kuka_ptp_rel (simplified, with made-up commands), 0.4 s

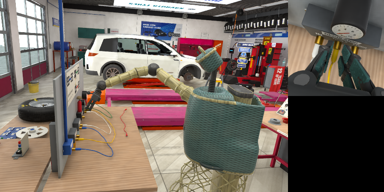R joints 121 32 40 75 120 42 12, 1004 -288 129, 45 13 -88, 28 -96 0, 23. Torso joints 517. Base. Camera 360 1366 725, 10 -96 -26, -99 -11 6

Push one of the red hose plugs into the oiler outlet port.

PTP_REL {A1 0.93, A2 1.12, A3 0.59, A4 1.17, A5 0.04, A6 0.72, A7 -1.52}
GRIP(24.9)
SET_base({forward -0.2, left 0.0, turn_left -0.06})
